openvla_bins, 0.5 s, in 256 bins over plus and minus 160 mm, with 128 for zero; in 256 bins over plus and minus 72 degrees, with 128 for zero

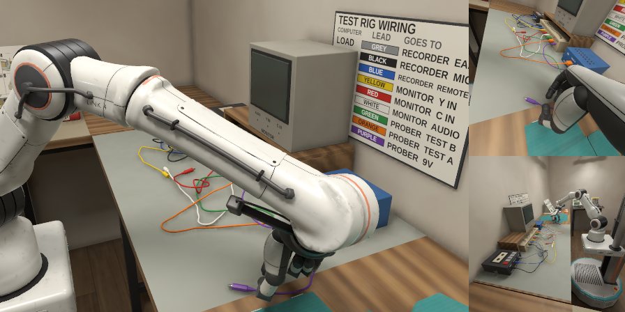R 54 224 713, -30 85 44, 24 -38 89, 5, tips 24 47 154, 25 86 157, 9 62 105, -14 57 94, -30 56 84. Base. Camera 519, 0 -92 -40

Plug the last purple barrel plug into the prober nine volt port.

104 137 139 128 127 128 10 128 128 128 128 128 128 128 128 128 128 128 128 128 128 128 128 128 128
